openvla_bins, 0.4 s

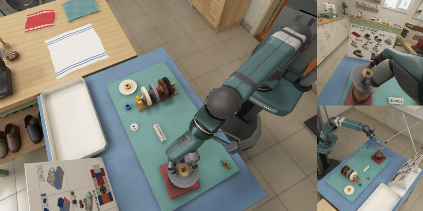R 70 191 508, 13 81 57, -98 18 -4, 19, tips 15 20 124, 15 65 125, 7 45 63. Base. Camera 1647, -4 -46 -89

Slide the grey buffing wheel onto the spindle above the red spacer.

129 139 148 128 128 128 13 128 128 128 128 128 128 128 128 128 128 128 128
